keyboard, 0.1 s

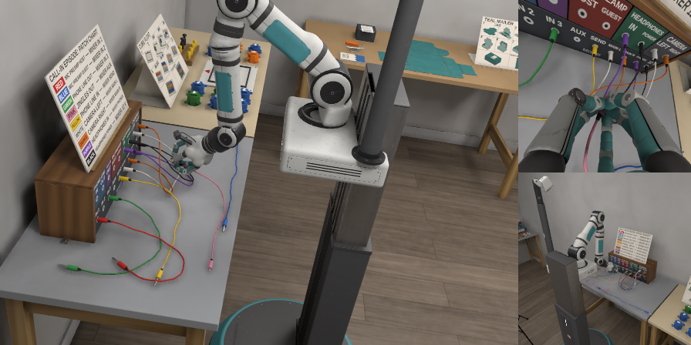R -130 1013 1550, -63 70 33, 63 21 75, 5, tips 0 -9 141, 8 -3 140, 5 7 140, -5 13 143, -11 -8 143. Camera 1169, 7 55 83, 99 -13 0

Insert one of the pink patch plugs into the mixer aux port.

> a10 f5 s10 q4 x5
